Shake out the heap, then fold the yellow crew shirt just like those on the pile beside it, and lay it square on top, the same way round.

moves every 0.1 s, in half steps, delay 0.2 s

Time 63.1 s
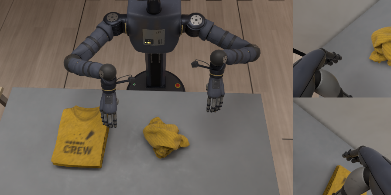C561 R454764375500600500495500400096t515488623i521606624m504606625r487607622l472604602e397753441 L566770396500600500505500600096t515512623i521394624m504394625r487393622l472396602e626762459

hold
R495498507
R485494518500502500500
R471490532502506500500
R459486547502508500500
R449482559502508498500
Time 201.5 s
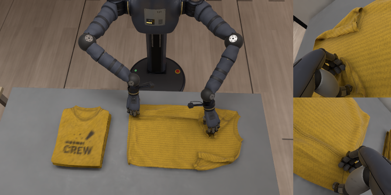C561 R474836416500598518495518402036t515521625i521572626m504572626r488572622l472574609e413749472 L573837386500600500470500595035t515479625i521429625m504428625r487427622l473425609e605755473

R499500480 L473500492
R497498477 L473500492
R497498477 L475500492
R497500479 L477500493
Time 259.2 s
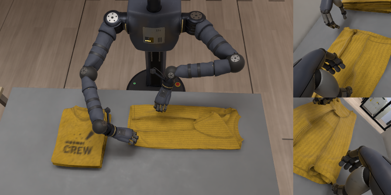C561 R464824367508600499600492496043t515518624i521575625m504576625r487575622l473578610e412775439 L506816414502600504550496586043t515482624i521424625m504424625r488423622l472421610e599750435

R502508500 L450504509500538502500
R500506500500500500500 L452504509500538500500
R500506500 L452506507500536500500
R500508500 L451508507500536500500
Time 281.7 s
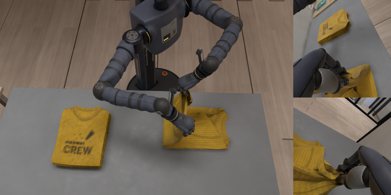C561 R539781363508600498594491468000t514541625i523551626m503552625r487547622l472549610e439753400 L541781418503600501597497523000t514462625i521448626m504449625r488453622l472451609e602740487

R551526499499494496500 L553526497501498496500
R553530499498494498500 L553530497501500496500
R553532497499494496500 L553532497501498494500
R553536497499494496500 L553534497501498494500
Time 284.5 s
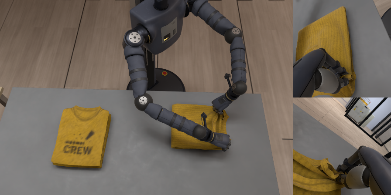C561 R592830360526597497596474487000t514541625i523551626m503551625r487547622l472549610e486778398 L594830414522597507593477529000t514462625i521448626m504449625r488453622l472451609e610764492

R502506500 L502504500
L500502500500500498500
hold
L500500500
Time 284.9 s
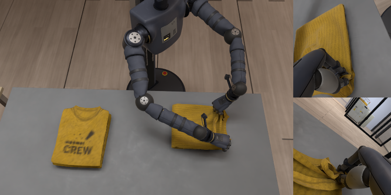C561 R593832360526596497596474487000t514541625i523551626m503551625r487547622l472549610e488780399 L595832414523597507593476529000t514462625i521448626m504449625r488453622l472451609e609765492

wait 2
R496500499 L496500499
R492502501 L492502501
R488504500 L488504500500502500500
R486506502 L488504502
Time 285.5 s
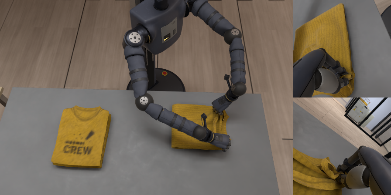C561 R592832360526596497596474487000t514541625i523551626m503551625r487547622l472549610e487780399 L594832414524597507592475529000t514462625i521448626m504449625r488453622l472451609e609765491

R484506502 L486502502500504500500
R484506500 L486502500
R488504500 L486504500500502500500
R492502501 L492502501
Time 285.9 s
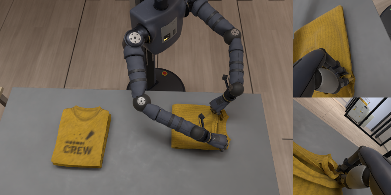C561 R589833360526596497596474487000t514541625i523551626m503551625r487547622l472549610e484780398 L591832415524597507593475527000t514462625i521448626m504449625r488453622l472451609e609765491

hold
L500500500
hold
hold
hold
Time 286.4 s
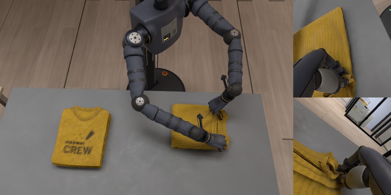C561 R588834361526596497596474487000t514541625i523551626m503551625r487547622l472549610e482781398 L590833414524597507593475526000t514462625i521448626m504449625r488453622l472451609e608766491

R502500500500498502500t504528486i497485493m501493496r500503500l500503500 L502500502499500504500t504472488i499517493m501505497r500497500l500497501
R506498499501500504500t502510495i498499498m501504499r500507500l498511501e512488498 L506500503499500506500t502489495i500499500m500495499r500493500l499489502
R508498499501500506500t501489499i497514500m500514500r500516501l499518501 L510500501499500508500t501508500i501488500m500483501r499482501l499482501
R508498499501500506500t500482500i495518500m500511499r500517500l500518500 L508498501497502508500t501514500i503484500m500486500r500478502l500481500
R506498499501500506500t501479501i497517499m500515500l501511499 L508498503497500508500t500518501i502484499m500486500r500485500l501488499
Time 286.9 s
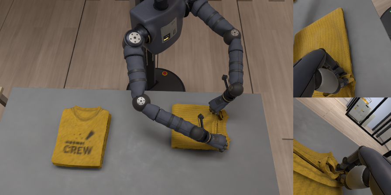C561 R589834360524597497596476487000t515542624i525552626m504555625r487551622l471555610e484780398 L590833415521598506594478526000t514461624i518446627m504446625r488449621l471445610e609766492

R506498501501500506500t500488501i499509500m500508501r500508499l501506499 L506498503499500506500t500511500i501490499m500493500l501493499
R506498501501500506500i500503500m500505501r500505500l501504499 L508498501499500506500t500503500i501497499m500496500
R508498499499500506500i500499500 L506498501497500508500m500499500
R508498499499500506500m500499500 L508500501497500508500i500501500
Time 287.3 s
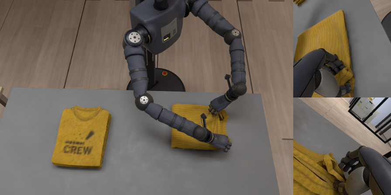C561 R590833360519598498597481487032t515524624i521570625m504570625r487567621l472570609e487778398 L592833415516599505595484526031t515477624i521430625m504431625r487431622l472429609e610768493

R506500499501500506500t500501500 L508500501499500506500
L504500501499500504500
R502498500500500502500
R500498500
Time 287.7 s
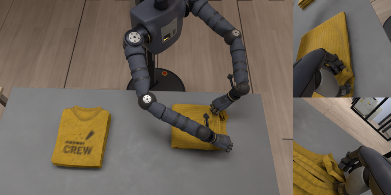C561 R591833360515599499598485487031t515523624i521569625m504569625r487570622l472572609e491776398 L593832415511599503596489527030t515476624i521431625m504430625r487431622l472428609e610769494

hold
hold
hold
hold
hold
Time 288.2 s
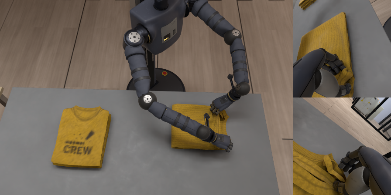C561 R591833360514599498598486487031t515524624i521569625m504569625r487570622l472572609e492776398 L593833415510599503596489527030t515476624i521431625m504430625r487431622l472428609e610769494

hold
R504498501 L510496501500500502500
R508498499 L522492503499500504500
R516496500500500502500 L532488504497500508500
R520494501 L538482505497498510500
R522490499500500502500 L541472508499486508500e520486517
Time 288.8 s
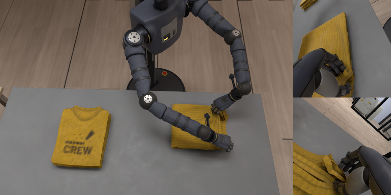C561 R592833360514599498598486487031t515524624i521569625m504569625r487570622l472572609e493776399 L595832415509600503596491526030t515476624i521431625m504430625r487431622l472428609e611769494

R521490497501500504500 L541464510499472506500e537476536
R518486499 L537460511497466504500e544480543
R516484500500502502500 L531458512498464502500
R514482500 L523462511498464502500
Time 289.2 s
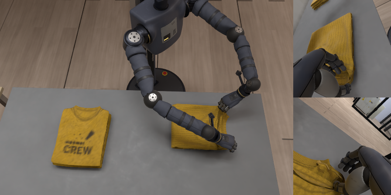C561 R597831359512599499598488487031t515524624i521569625m504569625r487570622l472572609e499775400 L604826417503600501593497537030t515476624i521431625m504430625r487431622l472428609e615767498

R512480502500502500500 L516468512499464504500
R510476499500504500500 L512476512500464502500
R510476499500504500500 L508482511500464500500
R508474501500504500500 L507482511500464500500e523476540
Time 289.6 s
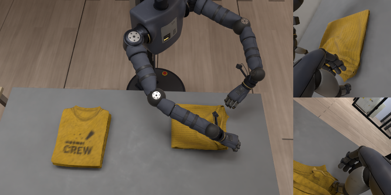C561 R600828360511599499598489486031t515524624i521569625m504569625r487570622l472572609e503773401 L609818419500600501579499561030t515476624i521431625m504430625r487431622l472428609e624763509

R504474501 L504484513500464500500e521470539
R502474498500502500500 L504486513500466500500
R500476500500504500500 L505486511500464500500
R500476500 L505488511500464500500
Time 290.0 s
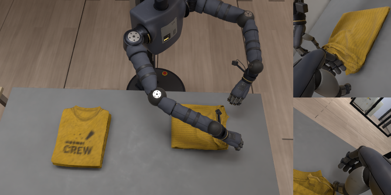C561 R602822360511599499598489483031t515524624i521569625m504569625r487570622l472572609e504770401 L611814422500600501559499581030t515476624i521431625m504430625r487431622l472428609e629758518

R500474500498502500500 L503490510500464500500
R500474500500502500500 L503492510500464500500
R500476500500502500500 L503492510500464500500e504462517
R500478500500502500500 L503494508500468500500
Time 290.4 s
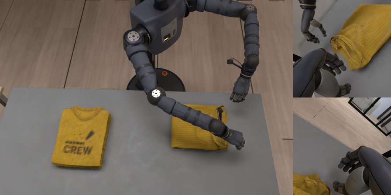C561 R602816359511599498598489481031t515524624i521569625m504569625r487570622l472572609e503767400 L612811424500600501535499594030t515476624i521431625m504430625r487431622l472428609e632752524

R500480502500502500500 L501496508500472500500
R500486500500502500500 L499500506500478500500
R500490500e500490498 L499498504500486500500
R500494500e500490498 L500500502500494500500
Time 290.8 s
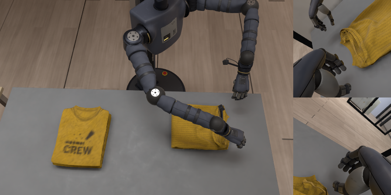C561 R602812359511599498597489479031t515524624i521569625m504569625r487570622l472572609e502764399 L612810426500600501511499599030t515476624i521431625m504430625r487431622l472428609e633746526

hold
hold
L500498500
hold
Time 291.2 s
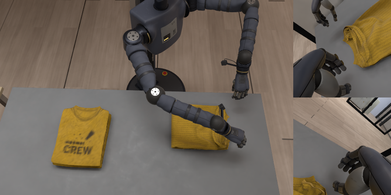C561 R602810359511599498597489479031t515524624i521569625m504569625r487570622l472572609e502763399 L612810427500600500505500600030t515476624i521431625m504430625r487431622l472428609e633745527

hold
R493500503 L500500500500498500500
R485502508502500502500 L500500500500496500500
R474502510501500504500 L498502500502492500500
R470504514501500506500 L498502498502492500500
R464506515501500508500 L498502498500490500500
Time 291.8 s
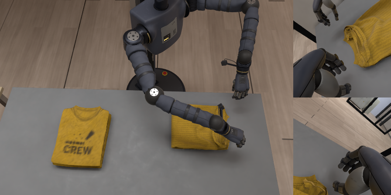C561 R600810360510599498597490479031t515524624i521569625m504569625r487570622l472572609e500763398 L612810427500600500503500600030t515476624i521431625m504430625r487431622l472428609e632744527

R459510518501500508500 L498502498500488500500
R459512518503500508500 L498502498502488500500
R461514517503500508500 L498502498502488500500
R463516517503500508500 L498504498500488500500
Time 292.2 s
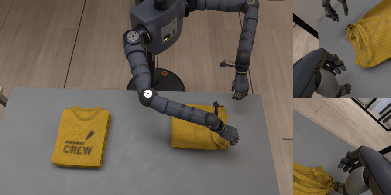C561 R592812364505600499598495478031t515524624i521569625m504569625r487570622l472572609e492762396 L612810426500600501495499600030t515476624i521431625m504430625r487431622l472428609e632744526

R463518517503500508500e468496496 L498504498500488500500
R465518517501500508500e470492496 L498502498502488500500
R465518517501500508500 L498502498502488500500
R467520516503500508500 L499502496500488500500
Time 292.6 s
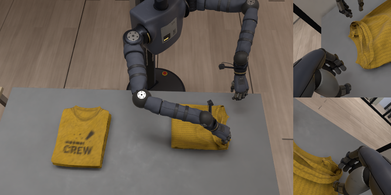C561 R583816367499600501598501478031t515524624i521569625m504569625r487570622l472572609e484762394 L612811425499600502486498599030t515476624i521431625m504430625r487431622l472428609e631743524

R467524516503500510500 L499502496500490500500
R467528518503500510500 L498502498502490500500
R467530518504500513500 L498502498502488500500
R469534516504500513500 L498502498500488500500e495492491
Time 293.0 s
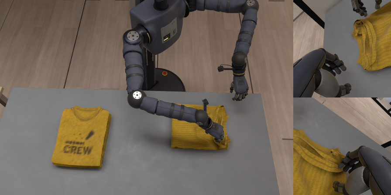C561 R576820371492600502597508478031t515524624i521569625m504569625r487570622l472572609e479762394 L611812425499600502477497597030t515476624i521431625m504430625r487431622l472428609e631743522

R478536513502500512500 L498502498500488500500
R495538507501500508500 L498502498502488500500
R512536502501500506500 L498502498502488500500
R527526498 L500504498500488500500
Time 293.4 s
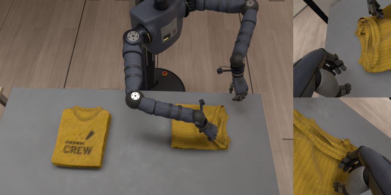C561 R569828375483598504596517478031t515524624i521569625m504569625r487570622l472572609e477763394 L611812424498600503469497595030t515476624i521431625m504430625r487431622l472428609e630742520

R537510497 L500504498500488500500
R543502496 L498502498502488500500
R546500492 L498500498502488500500
R548500493 L498502498500488500500
